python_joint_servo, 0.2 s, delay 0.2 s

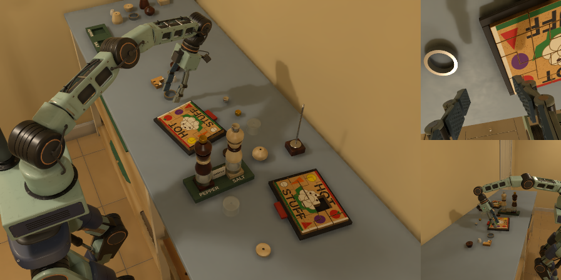R joints -34 71 -22 36 28 102 14, 523 303 82, -45 -5 -89, 12 -99 0, 68. Torso joints 387. Base. Camera 100 -915 1135, 30 63 -72, 90 -43 0
arm.servo_j([-0.591, 1.240, -0.389, 0.630, 0.490, 1.772, 0.238])
arm.gripper.move(0.068)
torso.move(0.387)
base.move(0.000, 0.000, 0.000)

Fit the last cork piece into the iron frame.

base.move(0.000, 0.066, -0.001)
